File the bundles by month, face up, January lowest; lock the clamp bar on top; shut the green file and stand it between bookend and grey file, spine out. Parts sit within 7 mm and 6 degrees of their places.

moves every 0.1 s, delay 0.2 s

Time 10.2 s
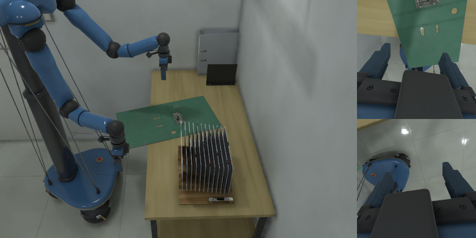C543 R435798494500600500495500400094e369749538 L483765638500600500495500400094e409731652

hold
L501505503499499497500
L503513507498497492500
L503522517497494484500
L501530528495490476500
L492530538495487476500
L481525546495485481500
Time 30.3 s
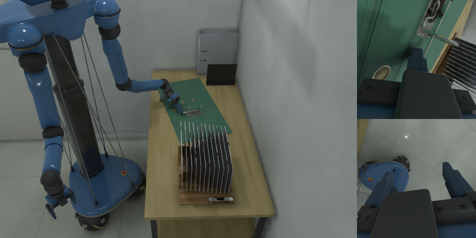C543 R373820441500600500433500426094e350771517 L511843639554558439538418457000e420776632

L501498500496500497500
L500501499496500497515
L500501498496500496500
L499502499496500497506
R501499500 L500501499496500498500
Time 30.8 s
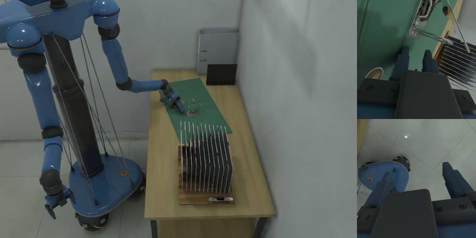C543 R372821441500600500433500426094e350771517 L513840638558550436533413462031e422776633

L500502499497500498500
L500502498498500499500
hold
hold
L498498501
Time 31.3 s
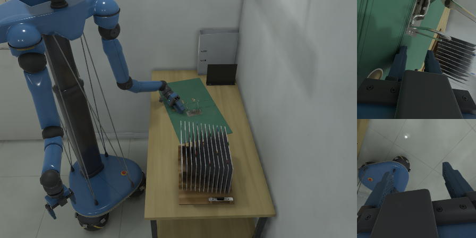C543 R373820441500600500433500426094e350771517 L513839639561542433528409468036e422776634

L495491503
L495479501502503497500
L497469495503506493476
L503462481505511487500
L511457468506516482500
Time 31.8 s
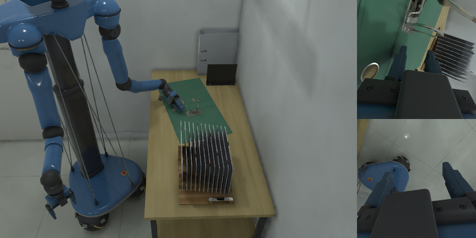C543 R373820441500600500433500426094e350771517 L511835639560542432526409467037e420776632

L515456460507518480500
L517456457508519479500
L517456456508519478500
L517455456508519477500
L517456456508519478500
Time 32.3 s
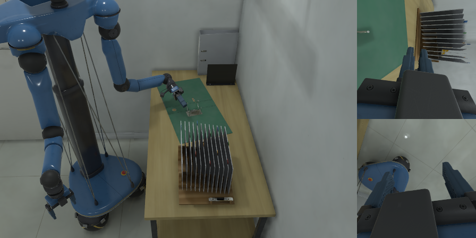C543 R373820441500600500433500426094e350771517 L517812622551534421486413453013e418777630

L517456456508520478500
L517457456508520478500
L517457457508519478500
L517457457509519478500
L516457457509519478500
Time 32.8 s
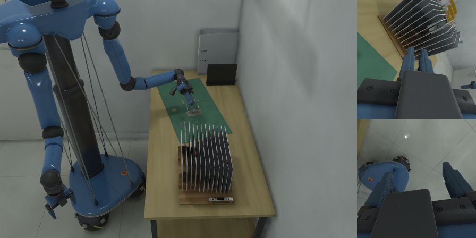C543 R373820441500600500433500426094e350771517 L525790600535530411440434455013e430775631

L516458457508519478500
L516459458508519478500
L516460460508518480500
L515463463507517481500
L511472473505513485500
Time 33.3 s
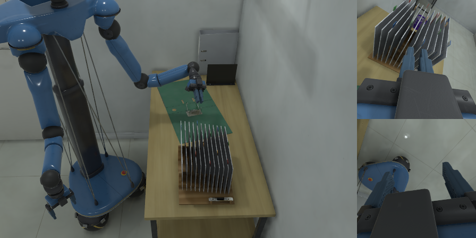C543 R373820441500600500433500426094e350771517 L535765573513535407405478479013e452768627

L507482483504508491500
L503491492502503496500
hold
hold
hold
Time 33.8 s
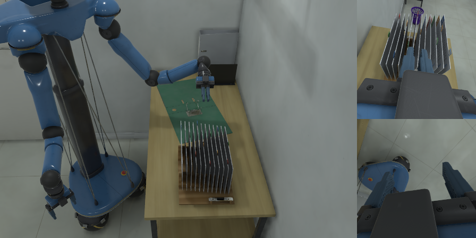C543 R373821441500600500433500426094e350771517 L541752560502542409400501498013e467759621

hold
R500503500e500504500 L500503500e500503500
R500508500e500509500 L500508500e500509500
R500514500e500515500 L500514500e501515500
R500519500e500519500 L500519500e500519500
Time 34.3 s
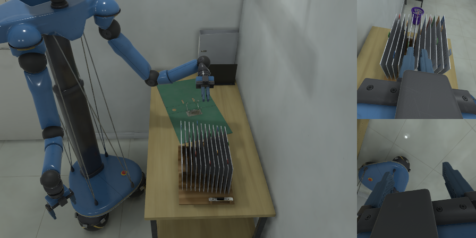C543 R373821441500600500433500426094e350772517 L541752560503542409400502498013e466760621

R500524500e500521501 L500523500e499521500
R500526500e500521501 L500526500e498522500
R500523500e500521501 L500524500e499521500
R500520500e500520500 L500520501e500520500
R500519500e500520500 L500519501e500520500
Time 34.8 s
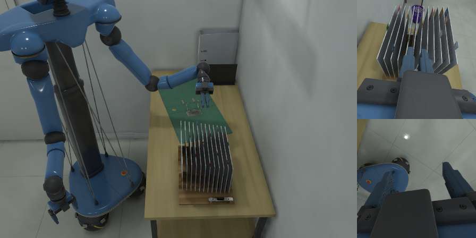C543 R373833441500600500433500426094e350782517 L541764560503542409400501498013e466770621

R499518500e500520500 L500518500e501520500
R500519500e500521500 L500519500e500520500
R500521500e500521500 L500520500e500521500
R500521500e500521500 L499521500e500521500
R500520500e500521500 L499520500e500521500
